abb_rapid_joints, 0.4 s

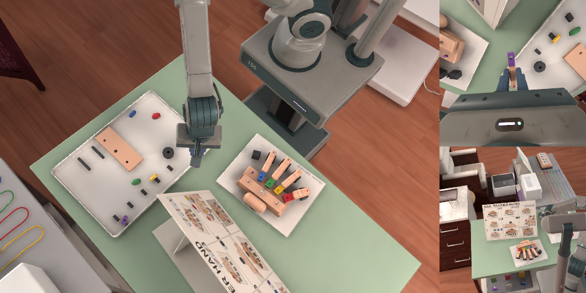R joints 42 48 64 117 121 -54 9, 507 37 935, 2 -2 -100, 71 -70 3, 14. Torso joints 561. Base. Camera 797 329 1904, -33 -24 -91, -71 70 7
MoveAbsJ [42.4,48.5,63.8,117.1,120.9,-53.8,9.2], vmax, fine, tool0;
g_MoveTo 14.4;
Set_torso [560.6];
Set_base [0.0,0.0,0.0];

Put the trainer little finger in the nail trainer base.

MoveAbsJ [34.3,42.4,64.2,126.9,124.2,-47.5,33.5], vmax, fine, tool0;
g_MoveTo 0.0;
